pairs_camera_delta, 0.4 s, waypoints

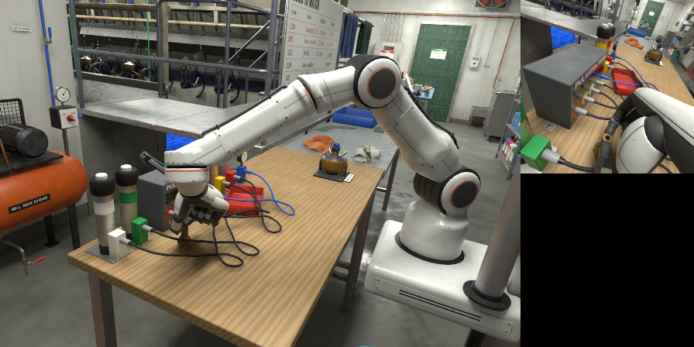R -200 145 928, -38 80 46, 45 -27 85, 4, tips 25 47 154, 26 81 156, 9 64 89, -14 60 80, -31 60 72. Base. Camera 531, 8 -93 -35

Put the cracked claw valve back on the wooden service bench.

position x=+1 y=+5 z=+5 grip=-4 thumb thumb_x=+0 thumb_y=+7 thumb_z=-3 index index_x=+1 index_y=-7 index_z=-3 middle middle_x=+0 middle_y=-1 middle_z=+0 ring ring_x=+0 ring_y=+0 ring_z=+0 little little_x=+1 little_y=+0 little_z=+0 | base forward=+0 left=+0 turn_left=+0.0
